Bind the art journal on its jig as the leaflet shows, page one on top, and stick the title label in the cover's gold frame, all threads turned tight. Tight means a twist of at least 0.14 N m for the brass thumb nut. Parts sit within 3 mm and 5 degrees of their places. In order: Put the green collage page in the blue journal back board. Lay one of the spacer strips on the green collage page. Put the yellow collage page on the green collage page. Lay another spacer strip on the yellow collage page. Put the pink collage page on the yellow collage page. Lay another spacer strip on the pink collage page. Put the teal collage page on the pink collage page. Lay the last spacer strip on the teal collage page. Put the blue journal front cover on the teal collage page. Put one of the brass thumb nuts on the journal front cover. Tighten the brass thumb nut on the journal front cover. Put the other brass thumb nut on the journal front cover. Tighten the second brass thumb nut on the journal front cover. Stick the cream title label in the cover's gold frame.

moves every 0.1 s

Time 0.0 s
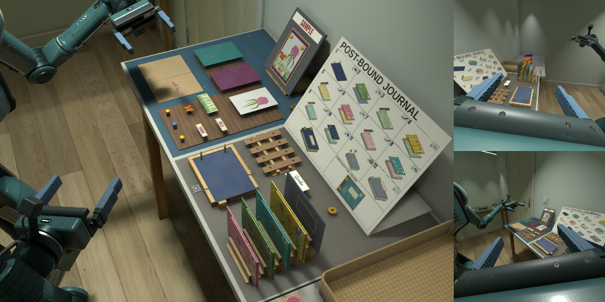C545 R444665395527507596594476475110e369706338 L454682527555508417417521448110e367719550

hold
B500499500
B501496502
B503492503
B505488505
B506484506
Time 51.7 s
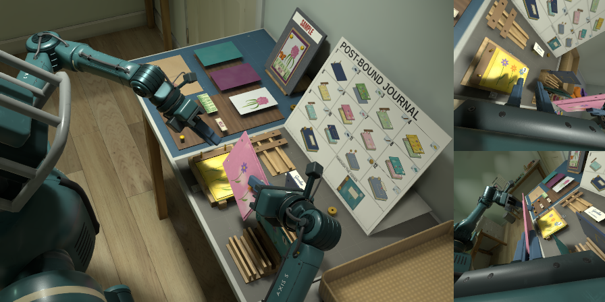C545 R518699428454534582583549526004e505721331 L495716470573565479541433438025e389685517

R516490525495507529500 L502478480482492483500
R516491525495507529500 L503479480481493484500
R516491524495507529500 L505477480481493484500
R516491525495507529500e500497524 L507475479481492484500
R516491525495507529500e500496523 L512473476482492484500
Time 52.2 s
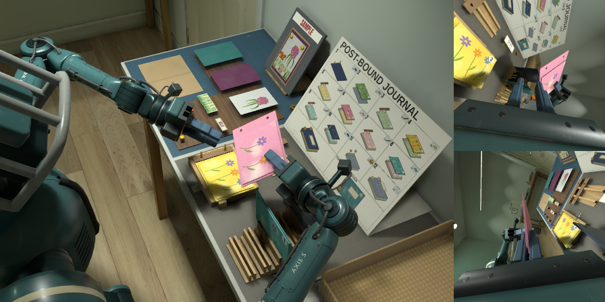C545 R525694440451517586552585513004e506718344 L497705461590535474526409467025e386690517

R516491525495506528500e499495522 L516471476482493484500
R516491523495506526500 L517472479483494486500
R515492521496506524500 L516475481486494488500
R510495514497504517500 L512482487491496491500
R506498508498503511500 L507489492494497494500
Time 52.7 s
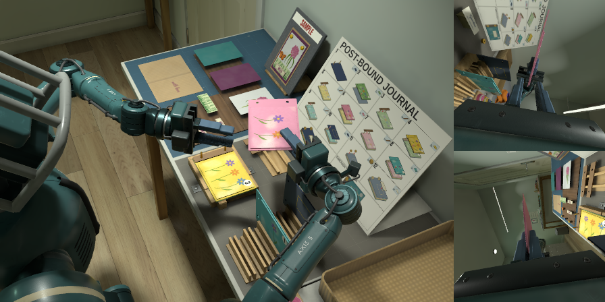C545 R533690452457502590507600501004e506715353 L505691449598504479504400497025e401703514

R503498504 L503495497
L501499499
R500500500500500500500
hold
hold
L509500497501500500500
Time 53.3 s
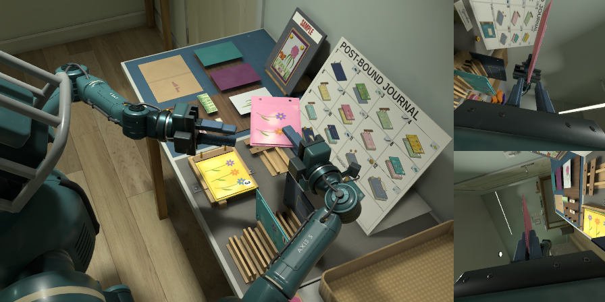C545 R534689454458500591500600500004e506714354 L506689448598500481500400500025e403705513

L518500494502500501500
R500500500 L523500493
L522500494
L517500496
L512500497
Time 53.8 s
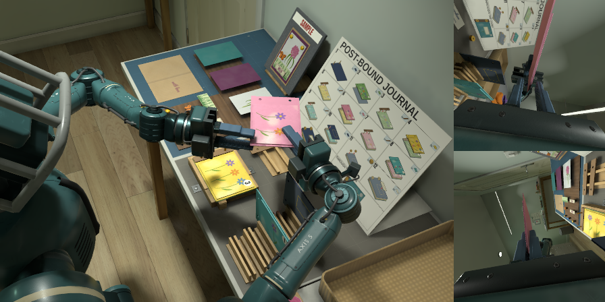C545 R534689454458500591500600500004e506714354 L516689446598501481501400499025e414706510

L506500499
hold
L500500500
hold
L500500500500500500475
hold
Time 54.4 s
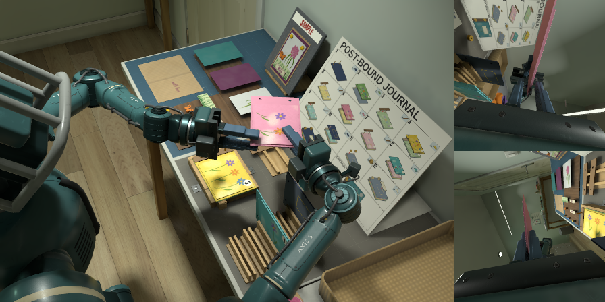C545 R534689454458500591500600500004e506714354 L518689445598501481501400499020e415707510

hold
hold
hold
hold
hold
hold
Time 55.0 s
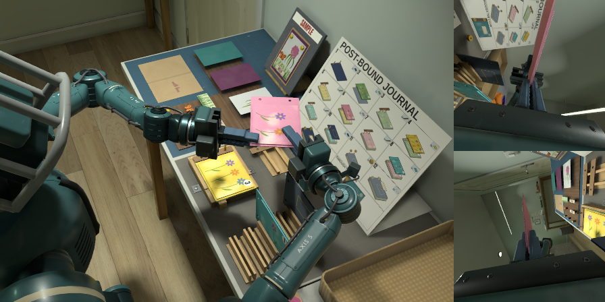C545 R534689454458500591500600500004e506715354 L518689445598501481500400499003e415707510

R500499500500500500514
hold
hold
hold
hold
hold
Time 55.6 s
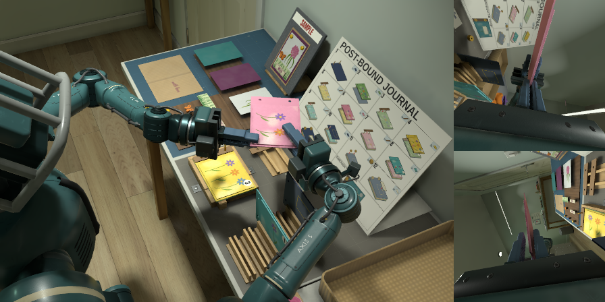C545 R534689454458500591500600500018e506714354 L518689445598501481501400499003e415707510

R506501488 L497499504
R512501474 L494500508e490495504
R517501459501499497500 L490503511500499500500e484496506
R518503452502499492500 L487506512500497500500e483499505
R512506455504498484500 L487513511499495499500
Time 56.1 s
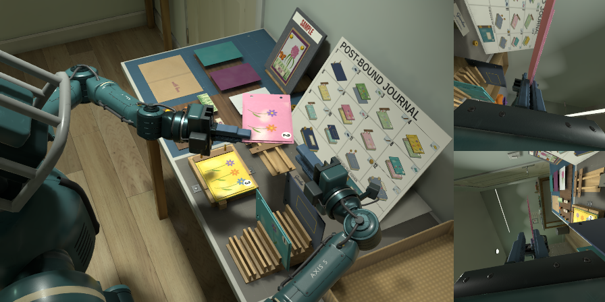C545 R541690436458502591508600502018e508715345 L513691450599501483501400499003e409705512

R504509463507497477500 L488520508498493499500
R498510469508496473500 L488526505497491499500
R498511471507496472500 L488528503497490499500
R498510472507496473500 L488529503498490499500
R498510472508496474500 L489528504498490499500
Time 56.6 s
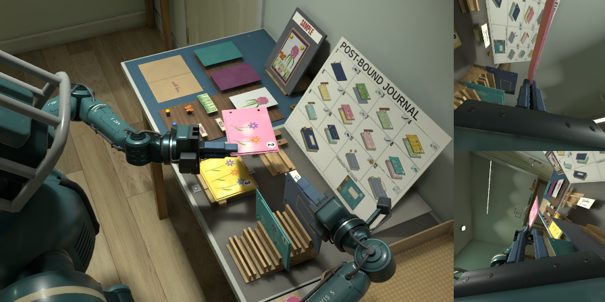C545 R541696419454512588553583517018e507717334 L507705453600499500499400503003e404718509

R498511472508496473500 L489529503498490499500
R498511472507496472500 L488529502498490499500
R499510472507496473500 L488529503497490499500
R499510472508496473500 L488529503497490499500
R499511472508496473500 L489527503498490499500e494518487
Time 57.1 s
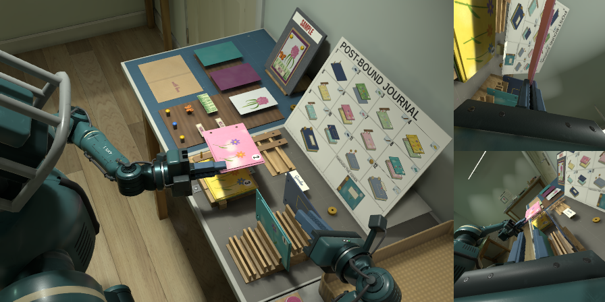C545 R540701405456521587582548530018e505720323 L501719454599498517496400508003e399731501

R499511473507496473500 L490524502499492500500
R499512474507496473500 L493521501499494500500
R498516477507496474500 L496519501499496500500
R495525488506497480500e487516490 L498516501499498500500
R493531500504498487500 L499513501
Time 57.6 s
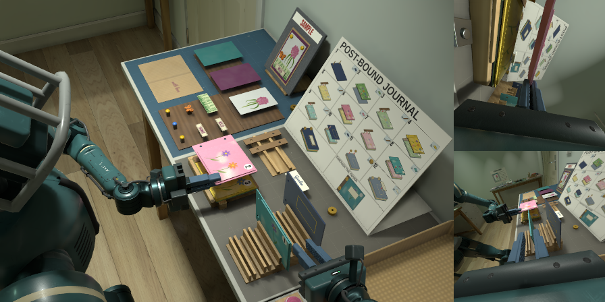C545 R539711394462530588592500540018e499725314 L498731455596498527495401509003e396736497

R494527506502499493500 L499510501
R497517506 L500505500
R499508504 L500503500
hold
L500500500
hold
L500500500
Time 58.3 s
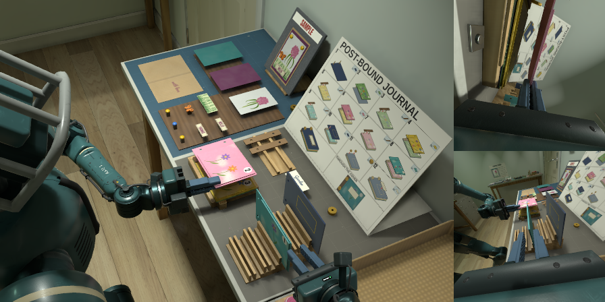C545 R538718396463531588591496540018e496729314 L498733455596498527495401510003e395737496

L501503500
L501506500
L500507500
L500506500
L500504500
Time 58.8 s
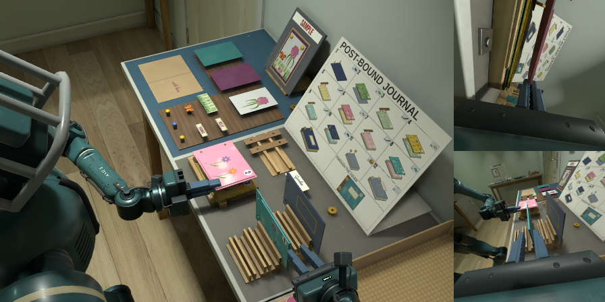C545 R538717396463531588592496540018e496729314 L498736455596498527495401510003e395738496

hold
hold
hold
L500501500
L500502500
L500504500500500499500
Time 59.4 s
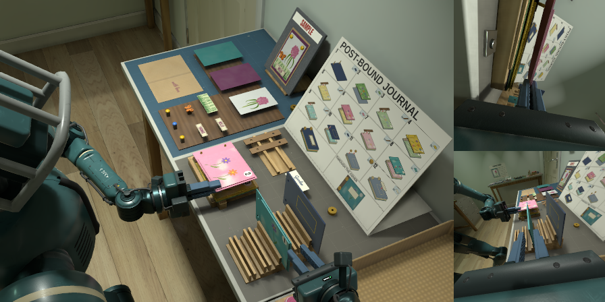C545 R538717396463531588592496540018e496729314 L498737455596498527495401510003e394738496

L500505500
L500506500
L500506500
L500504500
L500502500
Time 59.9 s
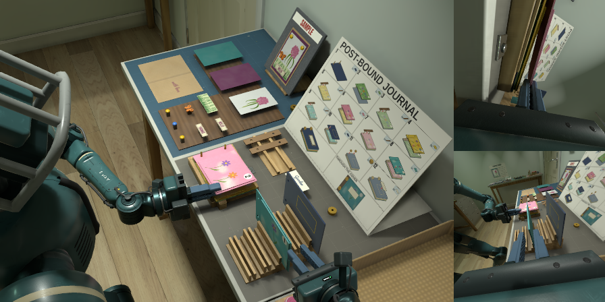C545 R538717396463531588592496540018e496729314 L498739456596497527494401510003e394739495

hold
hold
L500500500501500500510
hold
L500500500500500500500
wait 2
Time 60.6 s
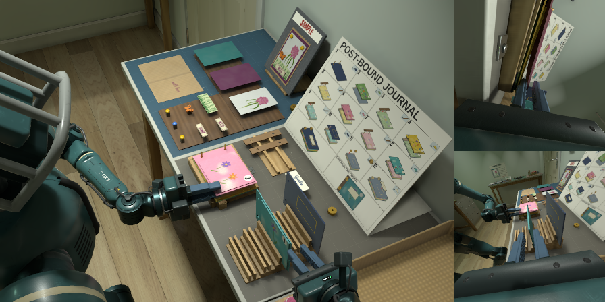C545 R538717396463531588592496540018e496729314 L498739455596497527494401509013e394739495

hold
L502500491
L503499482
R500500500 L503494478e515509488
L503486481501500501500
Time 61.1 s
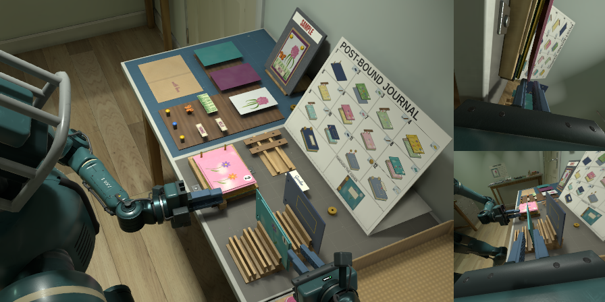C545 R538717396463531588592496540018e496729314 L499738449596497527495401509013e397742491

L504475489503503503500
L504469498506507507500
L507475505510512511500
L510485509513515515500
L512492511515517517500
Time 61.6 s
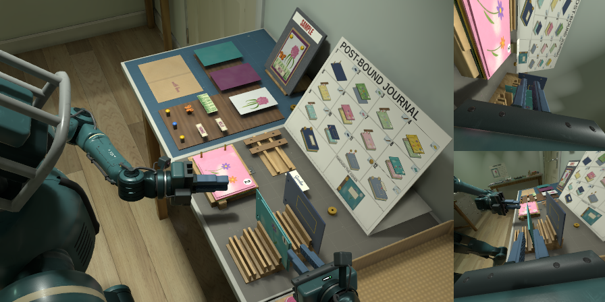C545 R538717396463531588592496540018e496729314 L503726449599513510514401491013e402731500

L512493513515517517500
L512495515515517518500
L513498518515516519500
L515501524516514519500
L516504529517513519500
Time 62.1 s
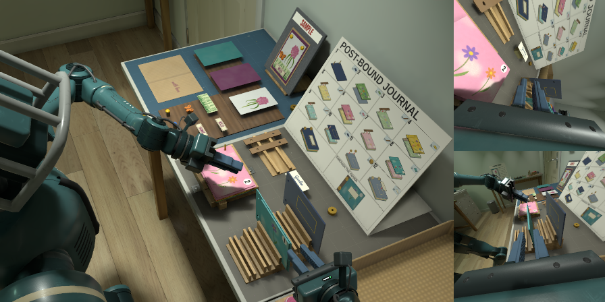C545 R538717396463531588592496540018e496729314 L509725457591541491535415460013e405705513

L517506533517512520500
L518507536517511520500
L519508538517511520500
L519509539518511521500
L518509538518511520500
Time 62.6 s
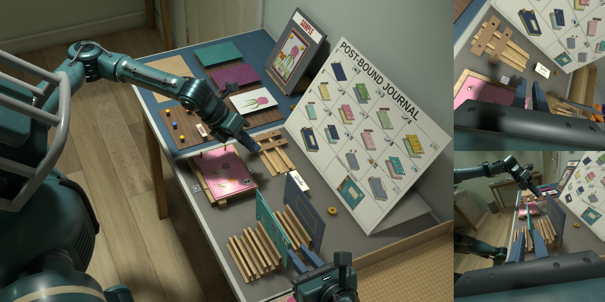C545 R538717396463531588592496540018e496729314 L521729479564576494549453426013e415688513

L518507538518511520500
L518507540518511520500
L518507540518511519500
L515513535515509517500
L512519527512507513500
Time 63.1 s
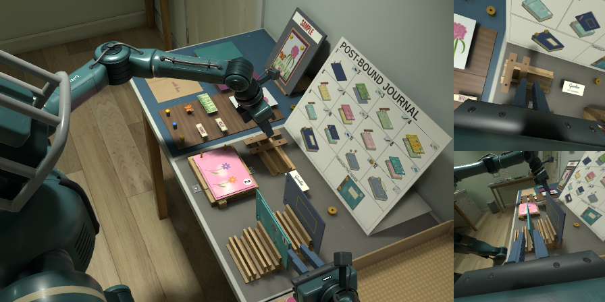C545 R538717396463531588592496540018e496729314 L530735498535593509542493410013e434683504

L507520517508504508500
L502517507
L500509502
hold
L500500500
hold
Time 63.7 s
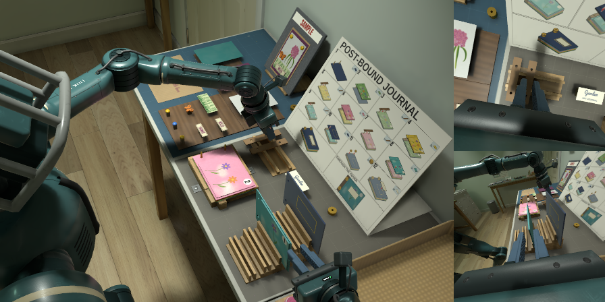C545 R538717396463531588592496540018e496729314 L531740501531594513540500408013e439685500

hold
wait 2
L500508500500500500515e500500500
L500517500
L501519500
L501517500
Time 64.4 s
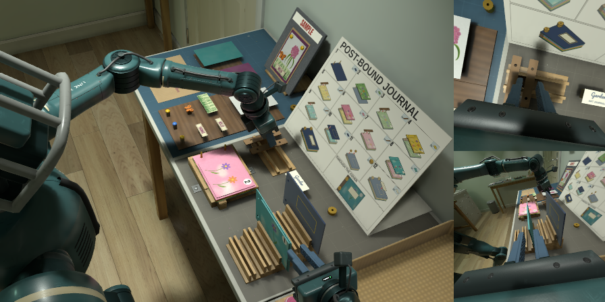C545 R538717396463531588592496540018e497729314 L531746501531594513540500408028e439687500

L500514499
L500511500
L500506500
hold
hold
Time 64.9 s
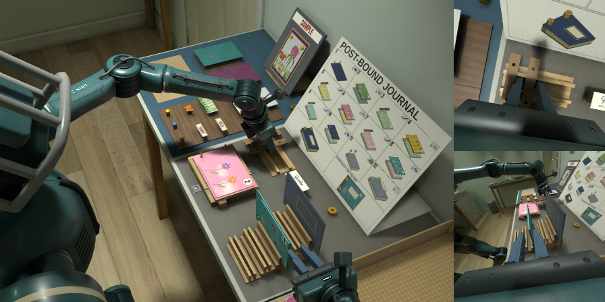C545 R538717396463531588592496540018e497729314 L531751501531594513540500408028e440689499

hold
L500500500500499500472
hold
hold
hold
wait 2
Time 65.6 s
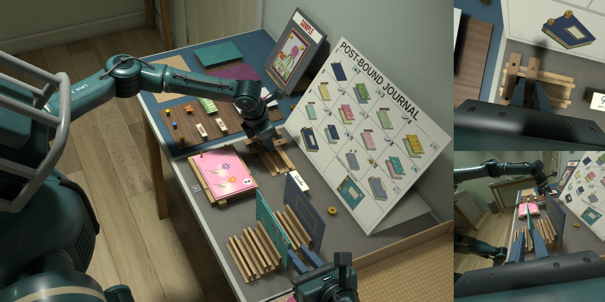C545 R538717396463531588592496540018e497729314 L531751501531594514541500409019e440689499

L500487500
L497475499
L487468496
L475471492
L463481489e468485521
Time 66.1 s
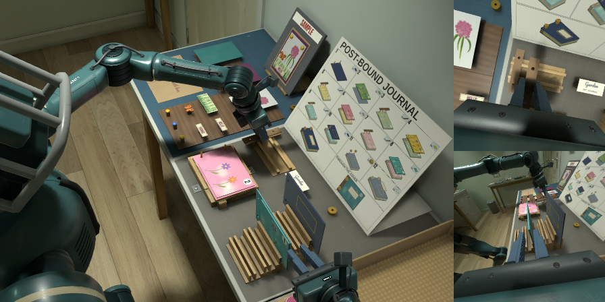C545 R538717396463531588592496540018e497729314 L526739499532594514541500409019e434684504

L454491485499501500500
L450498484
L449499484498500501500
L454499485
L462500487
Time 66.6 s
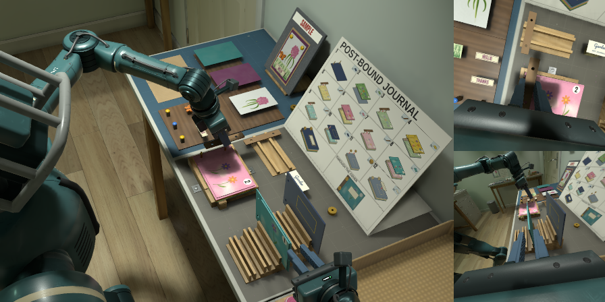C545 R538717396463531588591496540018e497729314 L499736491532594513540499409019e414681514

L475505491
L487510495
L496508498
L499503500
hold
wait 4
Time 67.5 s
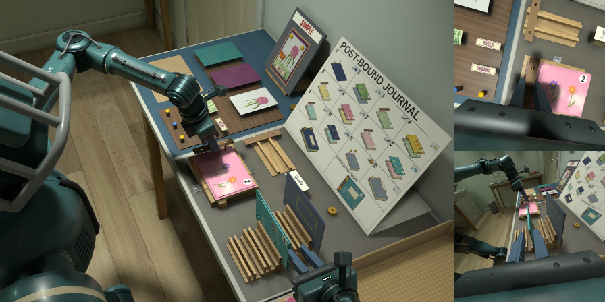C545 R538717396463531588592496540018e497729314 L493738489531594512540498409019e409682515

R496505508498500499500 L500504500500501500500
R493510517495500498500 L500507499
R490513523493500497500 L500508500
R490513523493501497500 L500507500
R490513523493501497500 L500504500
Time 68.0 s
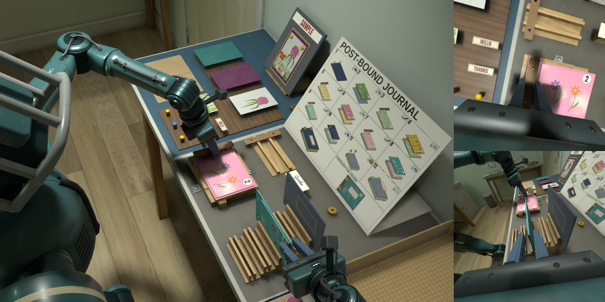C545 R534722404465540585592496540018e497730317 L494741489531594512540498408019e409684515

R491513521493500498500
R493510516495500498500
R496505510497500498500
R498502505
hold
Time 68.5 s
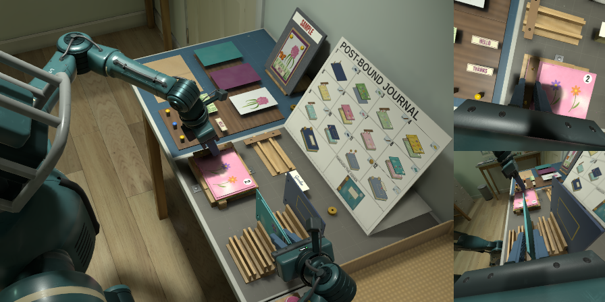C545 R531727411466548581591496540018e498730320 L494741489531594512540498408019e409684515

hold
hold
L500501500
L500503500
L500504500
L500505500
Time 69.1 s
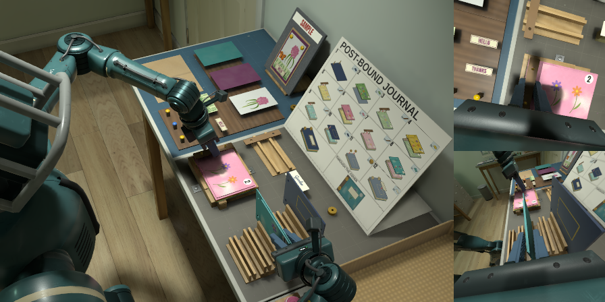C545 R531727411466548581591496540018e498730320 L494742489532594512540498408019e409684515

hold
hold
R500501500500500500482 L500501499500500501510
L500501499500500501506
hold
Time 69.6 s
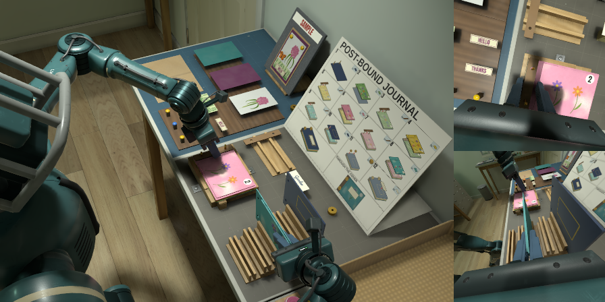C545 R531727411467548581592496540004e498730320 L494743489531594512540499408025e410684515

hold
hold
hold
R500486500 L500490500
R499472502 L500478499499499499500e498490500
R496460508 L501468494495498495500e491487502
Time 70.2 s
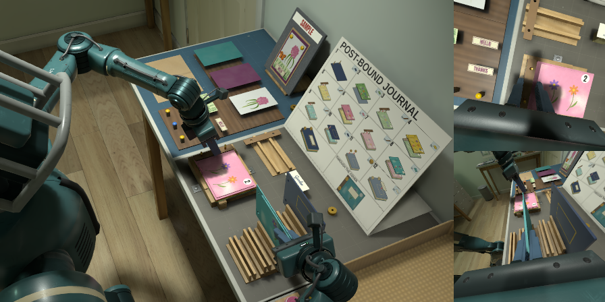C545 R531721412466548581591496540004e499728320 L494739488531594512540498408025e409682515

R493456516500500501500 L501466488490496491500
R492454522499501503500 L502471483485494487500
R492456526499502507500 L502477480482493485500
R495466526498504516500 L502481478481492484500
R499477526496505525500e507489530 L503481478481492484500
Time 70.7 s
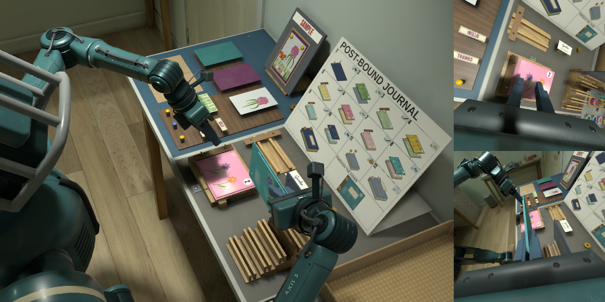C545 R527700422464546581592504538004e507718331 L494725481550587494545469416025e399682517

R503487524495506529500e503494528 L503481479481493484500
R504492522495507529500 L502480480481493483500
R504494521495507529500 L502479479482492483500
R504494521495507529500 L502480480482492484500
R505495521495507529500 L502480480481492484500
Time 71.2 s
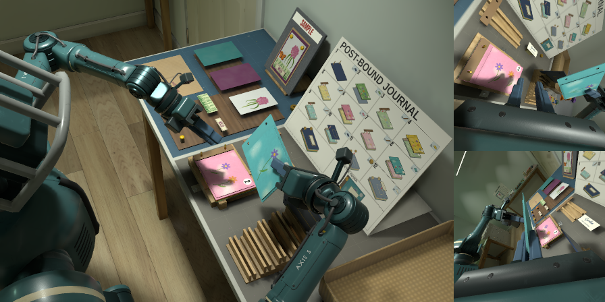C545 R529694435453530583578559523004e508715344 L496713468577559477539427443025e388685517

R506495520495507529500 L502479481481492484500
R506494520495506529500 L504477480481492483500
R506495520495506529500 L508476479482493484500
R506495521494507529500 L512474477482493484500
R506495520494507528500 L515472476482493484500
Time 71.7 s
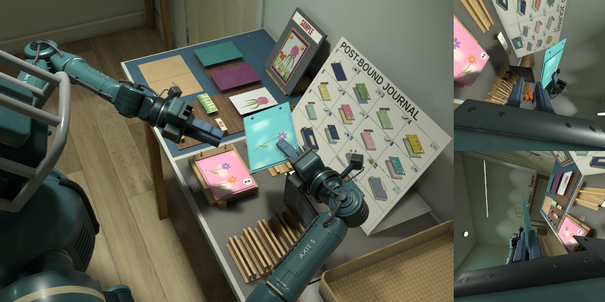C545 R532691446452511587537592508004e506715352 L499701457593525474519405476025e388692517

R506495519495506526500 L516473478483493485500
R506496517496505524500 L516475481486494487500
R505497513497504518500 L513481487490496491500e526519493
R502498508498503511500 L508489493494497495500e516510495
L503495497
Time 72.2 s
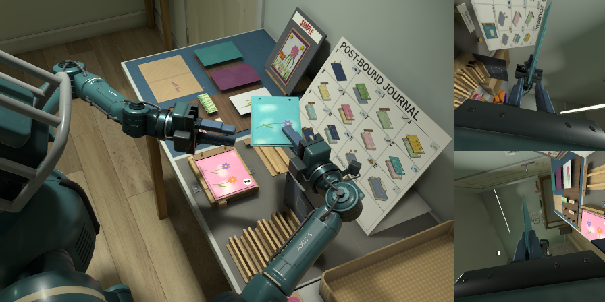C545 R534689454457501590502600500004e505715356 L506690449598502479501400499025e402704514

hold
L500500500500500499500
R501500500
L500500500500500500500
hold
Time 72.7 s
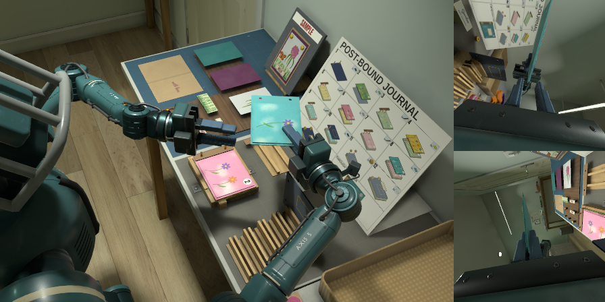C545 R534689454458500591500600500004e505715357 L506689449598500480500400500025e403705513

hold
L510500497
L519500495501499501500
L524501495
L522500496
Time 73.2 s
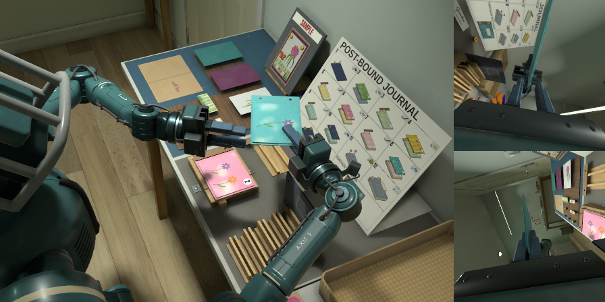C545 R534689454458500591500600500004e505715357 L513689447598501481501400500025e410706512

L517500496501500500500
L511500497
L506500499
hold
L500500500
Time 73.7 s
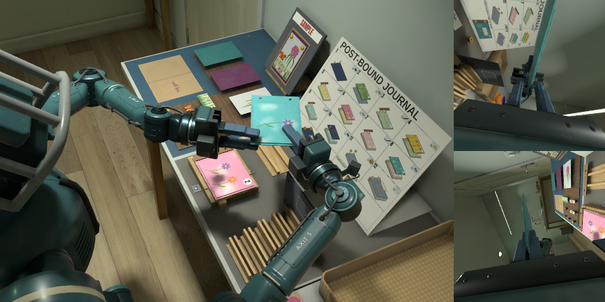C545 R534689454458500591500600500004e505715357 L518689446598501481501400499025e415706510

hold
L500500500500500500475
hold
hold
hold
hold
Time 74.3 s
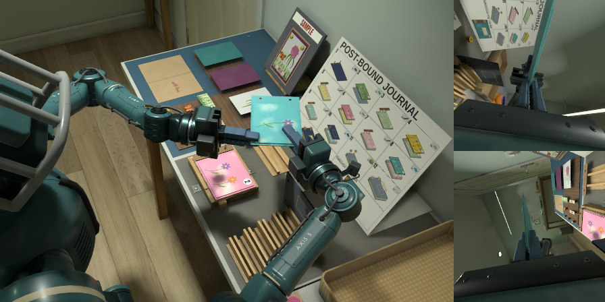C545 R534689454458500591500600500004e505715357 L518689446598501481501400499004e415706510

hold
hold
hold
R500499500500500500514
hold
hold
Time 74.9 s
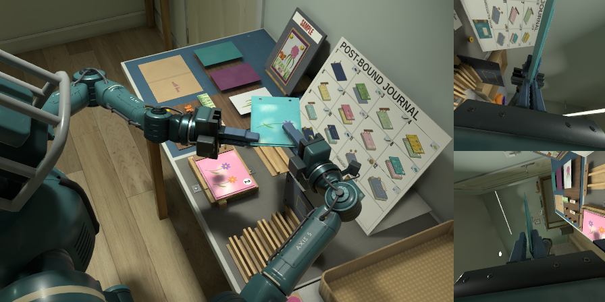C545 R534689454458500591500600500017e505715357 L518690446598501481501400499003e415706510

hold
hold
hold
R506501486e500504494 L496500504
R513501471 L492500509
R519502457501500495500 L489504512499499500500
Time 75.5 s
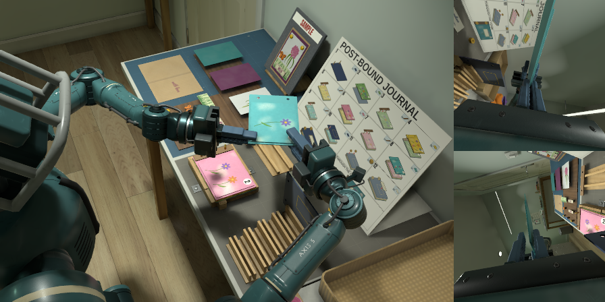C545 R536689450458500591500600500018e505716354 L517690447598501481501400499003e412706511

R521502451503498489500 L486509513499497500500
R518504456505497481500 L486517510498494499500
R513506466508496474500 L487524507498491499500
R510507473508495471500 L488529504498489499500
R510507474508496471500 L487531503498489499500
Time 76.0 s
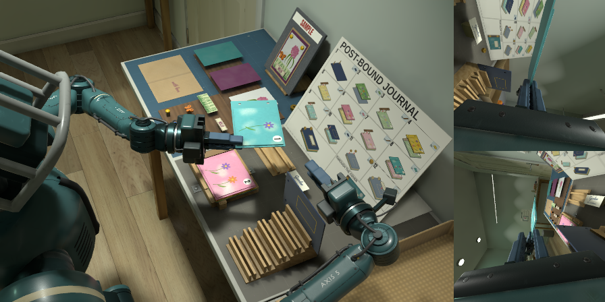C545 R546692427454507589536593511018e509713344 L509700453600500494500400502003e405714510

R510507474508496471500 L487532503497489499500e492526489
R509508474508496470500 L487532503497489499500
R510507474508495470500 L487532503497489499500
R510508473508495471500 L487532503498489499500
R510507474509496471500 L487530502498489499500
